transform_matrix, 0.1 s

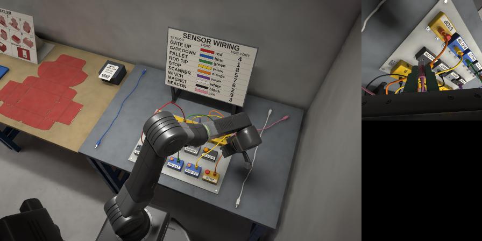R 457 -291 978, 12 34 -93, -72 67 15, 13. Base. Camera -119 -367 2116, 49 24 -84, 34 -94 -6
matrix: -0.680 -0.722 0.124 0.457 -0.655 0.675 0.341 -0.291 -0.330 0.151 -0.932 0.978; gripper: 0.013
base: 0.000 0.000 0.000

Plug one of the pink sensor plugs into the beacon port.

matrix: -0.572 -0.734 0.366 0.478 -0.602 0.679 0.421 -0.247 -0.558 0.020 -0.830 0.958; gripper: 0.000
